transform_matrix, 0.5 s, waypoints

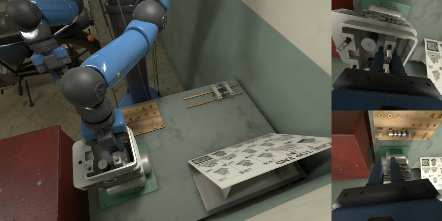R 369 -198 269, 39 16 -91, -38 92 0, 21. L 611 -39 255, 15 2 -99, -17 99 0, 19. Base. Camera 803 72 714, -54 9 -84, 15 99 1
right matrix: -0.839 -0.384 0.385 0.369 -0.347 0.923 0.165 -0.198 -0.419 0.005 -0.908 0.269; gripper: 0.021
left matrix: -0.975 -0.167 0.149 0.611 -0.166 0.986 0.022 -0.039 -0.151 -0.003 -0.989 0.255; gripper: 0.019
base: 0.000 0.000 0.000

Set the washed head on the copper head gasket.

right matrix: -0.839 -0.384 0.387 0.367 -0.347 0.923 0.164 -0.197 -0.420 0.004 -0.908 0.269
left matrix: -0.975 -0.165 0.151 0.609 -0.166 0.986 0.007 -0.040 -0.150 -0.019 -0.989 0.253; gripper: 0.000
